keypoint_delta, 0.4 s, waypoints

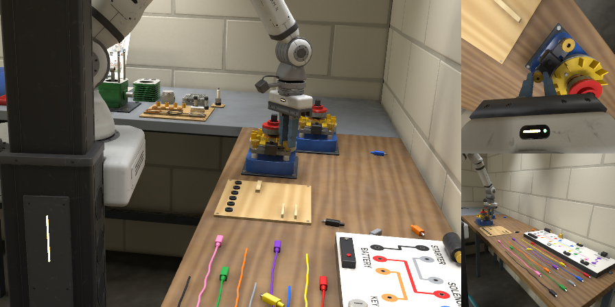R 157 390 1447, 0 100 0, -60 0 80, 20. Base. Camera 473, 1 28 96, 100 -4 0

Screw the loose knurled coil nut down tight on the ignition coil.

R500500500508500488491500512 B500500500
